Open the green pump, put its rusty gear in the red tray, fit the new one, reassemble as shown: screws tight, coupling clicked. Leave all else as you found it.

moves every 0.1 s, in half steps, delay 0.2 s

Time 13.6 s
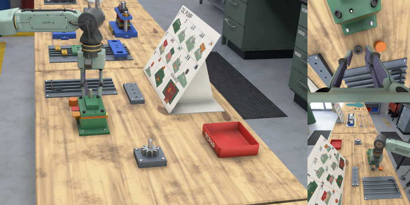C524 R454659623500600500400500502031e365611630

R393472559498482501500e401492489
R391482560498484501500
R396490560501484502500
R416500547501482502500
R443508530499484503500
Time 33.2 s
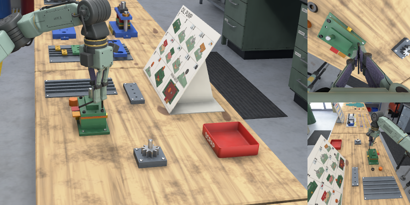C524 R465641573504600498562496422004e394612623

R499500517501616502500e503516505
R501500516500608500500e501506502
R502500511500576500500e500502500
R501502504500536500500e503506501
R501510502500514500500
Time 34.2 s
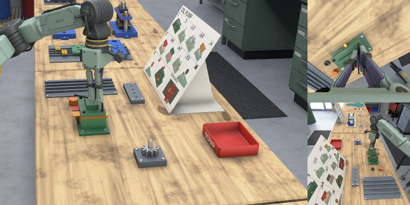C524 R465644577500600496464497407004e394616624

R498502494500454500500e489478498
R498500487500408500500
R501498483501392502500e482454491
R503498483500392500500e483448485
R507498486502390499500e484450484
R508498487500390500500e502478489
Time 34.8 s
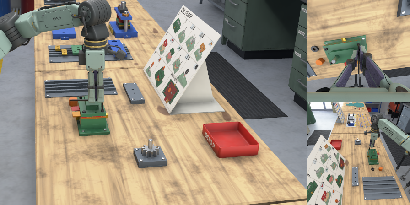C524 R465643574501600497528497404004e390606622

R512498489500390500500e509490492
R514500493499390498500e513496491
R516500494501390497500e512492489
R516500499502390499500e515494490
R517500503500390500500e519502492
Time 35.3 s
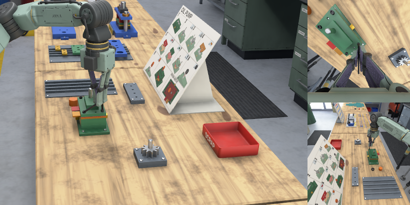C524 R467643572503600500594497466004e392603620

R516500506500390500500e514500493
R513500508502390499500e513500494
R512500511502388499500e508496494
R509500513502390499500e503490493
R506500516500392500500e502496496
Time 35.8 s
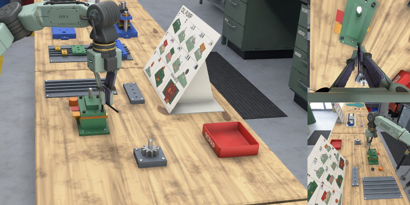C524 R471643572501600503577497564004e396602618

R502500518500392500500e498492497
R499500517501390502500e498500501
R496500515501390502500e496498501
R493500514501390502500e494506506
R490500514500392500500e487498506
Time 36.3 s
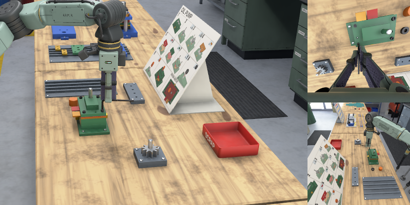C524 R473643576499600503484497599004e396601617

R488500511500392500500e484496506
R484500508501390502500e484498506
R484500506501390502500e488510511
R484500501500390500500e484500508
R486498500500406500500e488508511
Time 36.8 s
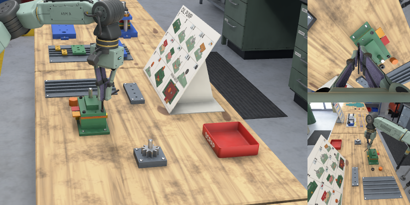C524 R470643580497600500407497536004e393601618

R497492499498484501500e510524508
R510484501499570503500e528522498
R518488498501610502500e533520495
R517498493500616500500e533526495
R515502490500616500500e528526496
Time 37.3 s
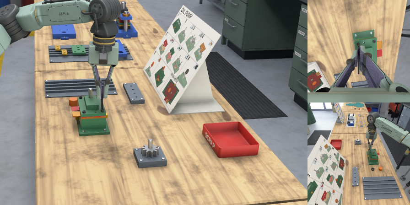C524 R469641580497600498400497503004e393605620

R512502489500618500500e517506493
R510500486500620500500e514500493
R506498484500618500500e506494494
R502500482500618500500e505500497
R498500482500618500500e506510501
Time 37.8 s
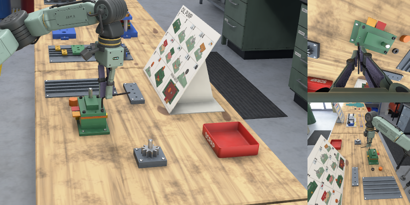C524 R473641577497600502458497591004e400608619

R494500484500618500500e498504504
R493500486500618500500e493500504
R488500486500616500500e489498505
R486500490500620500500e488504508
R482498495500616500500e485504510
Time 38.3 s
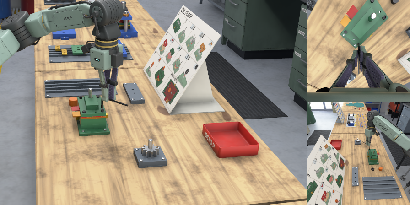C524 R472641573501600504562497578004e400609619

R483500499498616501500e486508512
R484500501498616501500e483506511
R484500506500618500500e482502509
R484500508500618500500e485506510
R486500512500618500500e484500508
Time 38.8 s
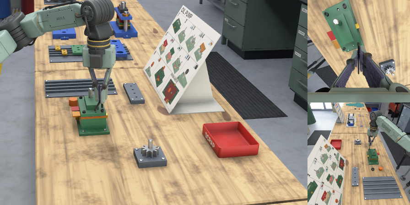C524 R468641572503600500597497477004e396610621

R491500516500618500500e491510508
R494500516500618500500e492506506
R498502516500616500500e502514503
R501500516500610500500e514526503
R502502511500576500500e508516502
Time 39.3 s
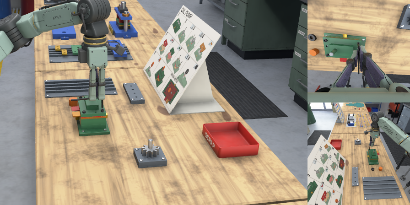C524 R464641575502600497522496402004e393612624

R501504504502534499500e497496499
R499508503502512499500e493490500
R500514500e491490501
R500512500e493492500
hold
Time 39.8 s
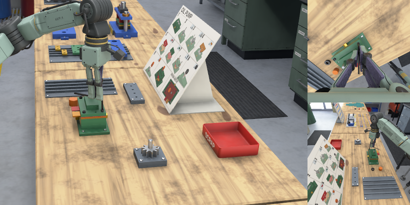C524 R465642577500600497464497407004e393614624

hold
hold
R500500493501454502500
R498498487499408503500e487464492
R502498484500390500500e478450488
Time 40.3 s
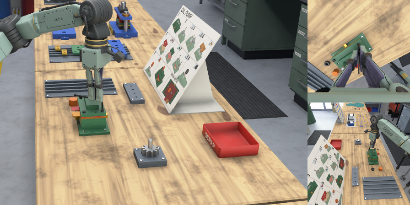C524 R465643577501600496464497407004e392613624

R502498484499390498500e481452486
R507498486499390498500e496476491
R510498486500390500500e506488491
R512500489500388500500e513494491
R513500491502388499500e517500493
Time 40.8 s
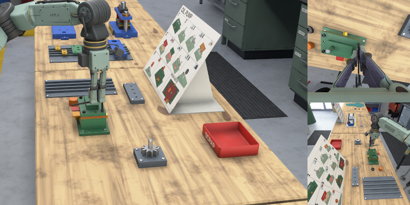C524 R465643573503600498556497417004e389603621

R516500494502390499500e516496492
R516498499499392498500e516500492
R517498503499392498500e511494491
R516500506502392499500e514498493
R513500508502390499500e511492491
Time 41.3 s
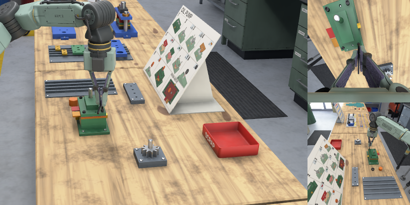C524 R469643571503600501600497508004e394602619

R512500511502390499500e513500494
R509500513500392500500
R506500516500392500500e504496495
R502500518500388500500e501496497
R499500517501390502500e500502500
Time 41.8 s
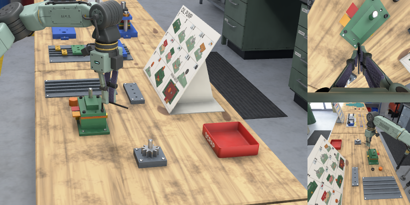C524 R473643574500600503535497594004e396601617

R497500517501392502500e498500501
R493500514501390502500e491494501
R490500514500390500500e487498506
R488500511500394500500e487500506
R486500507501390502500e487504509
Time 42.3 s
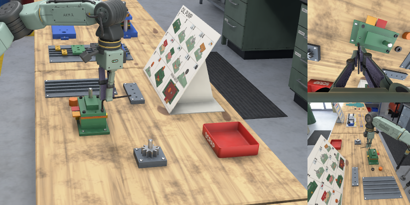C524 R472643578497600502444497583004e395601617

R484500506501390502500e486500507
R484500501500392500500e484502508
R486498500498408501500
R497492499498486501500
R510484501501570502500
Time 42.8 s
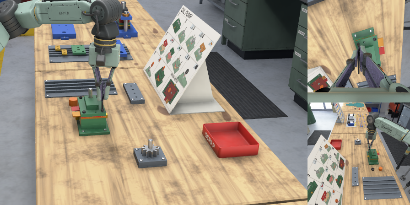C524 R468643580498600499401498486004e390601620

R518490498501608502500e533520495
R517498493500618500500e530518494
R513500491500616500500e529524497
R511500488500616500500e529528497
R510500486500616500500e518510495
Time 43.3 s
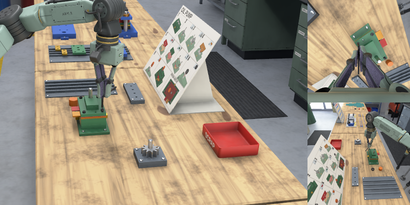C524 R471641579496600500411497546004e396605619

R508500483500620500500e511502495
R502500482500618500500e505500497
R499502484500616500500e500502500
R494500484500614500500e499506503
R490498485499618498500e493500504
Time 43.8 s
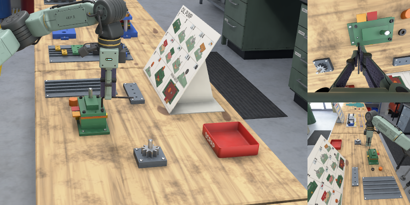C524 R473641575498600503503497600004e401608618

R488500486500620500500e493508507
R486500490500618500500e488502508
R485500496500616500500e485504510
R483498499500616500500e482500509
R482500502500616500500e485508510
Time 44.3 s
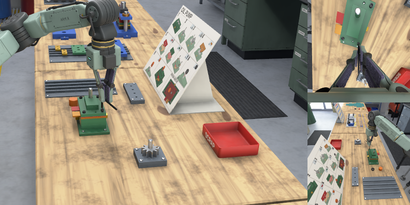C524 R470641572503600503591497542004e399609619

R483500504500620500500e485506510
R485500510498620501500e481502511
R487500513501618502500e487504509
R491500516500616500500e491510508
R493500514500618500500e494510506
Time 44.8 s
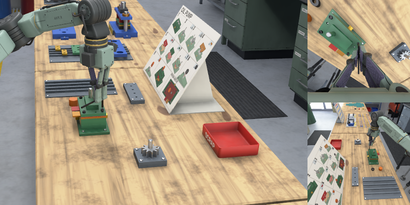C524 R466641572504600499578496437004e394610622

R498500516500616500500e506524506
R501500516500610500500e509522503
R502502511500576500500e503504501
R501504504502538499500e494490499
R501510502502514499500
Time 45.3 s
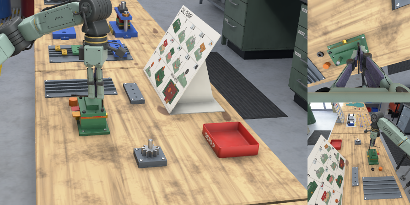C524 R465641577500600496475496403004e394615624

R500516500
R500512500
hold
hold
R498500494501454502500e491478497
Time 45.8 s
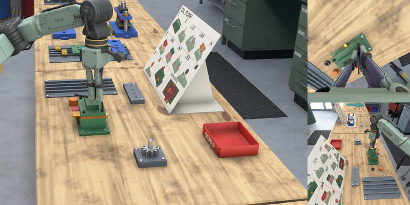C524 R465643577501600497464497407004e393615624

R498498487500406500500e481458493
R501498483500390500500e479452490
R503498483500388500500e483450485
R507498486500390500500e489456483
R509498489499390498500e501480490
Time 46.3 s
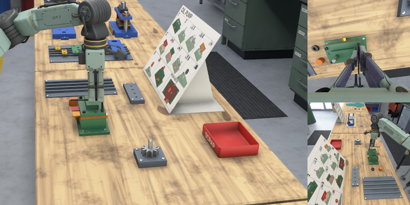C524 R465643574502600498530497405004e390605622

R512498489499388498500e514502496
R514500493502388499500e516496492
R517500496502390499500e518498491
R516498499500390500500e516498492
R517498503499390498500e514500493
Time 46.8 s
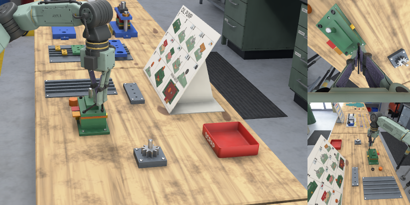C524 R468643571503600501598497478004e393602619

R516500506502388499500e511494491
R514500510502388499500e512496492
R511500512502392499500e508496494
R509500513500388500500e507500496
R506500516501388502500e501492494
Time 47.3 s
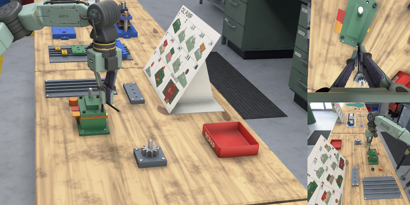C524 R472643573501600503568497573004e396602617

R502500518501388502500e502500499
R499500517503390501500
R494500516500390500500e492498503
R491500516500390500500e489498505
R489500512501392502500e493506507
